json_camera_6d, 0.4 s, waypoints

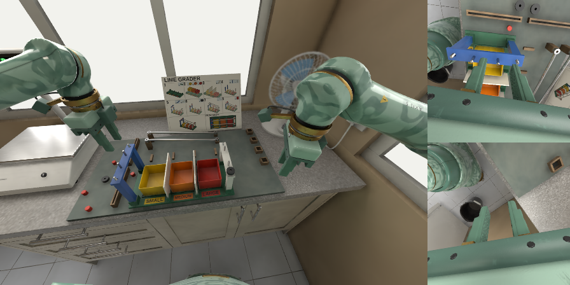R 186 62 379, -1 71 70, 28 -68 68, 31. L -303 -2 427, 0 71 70, -2 -70 71, 38. Base. Camera 533, 0 -72 -70
{"right": {"position": [0.186, 0.062, 0.379], "rotation": [-0.961, -0.201, 0.191, 0.277, -0.675, 0.684], "gripper": 0.031}, "left": {"position": [-0.303, -0.002, 0.427], "rotation": [-1.000, 0.013, -0.010, -0.016, -0.699, 0.715], "gripper": 0.038}, "base": [0.000, 0.000, 0.000]}

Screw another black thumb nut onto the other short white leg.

{"right": {"position": [0.236, 0.065, 0.363], "rotation": [-0.961, -0.195, 0.198, 0.278, -0.672, 0.686], "gripper": 0.031}, "left": {"position": [-0.354, -0.005, 0.427], "rotation": [-0.675, 0.513, -0.530, -0.738, -0.468, 0.487], "gripper": 0.038}, "base": [0.000, 0.000, 0.000]}
